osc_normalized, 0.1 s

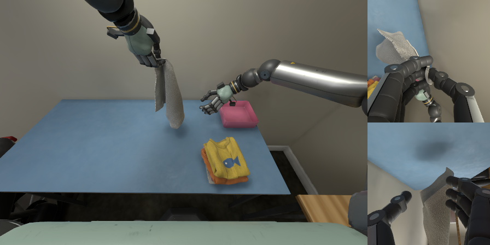R 621 -105 186, 1 78 -63, -100 1 -1, 58, tips 0 -39 145, 23 37 146, 0 37 146, -23 37 146. L 593 95 422, 61 -21 -77, 72 -27 64, 0, tips 0 6 143, 23 -3 144, 0 -12 147, -23 -5 145. Base. Head 0 49. Camera 133 0 601, 66 0 -75, 0 -100 0

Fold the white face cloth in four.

[0.008, 0.007, -0.003, 0.033, 0.007, 0.001, 0.05, 0.000, 0.000, 0.000, 0.000, 0.000, 0.000, 0.000, 0.000, 0.000, 0.000, 0.000, 0.000, 0.000, 0.000, 0.000, 0.000, 0.000, 0.000, 1.00, 0.000, 0.000, 0.000, 0.000, 0.000, 0.000, 0.000, 0.000, 0.000, 0.000, 0.000, 0.000, 0.000, 0.000, 0.000, 0.000, 0.000]
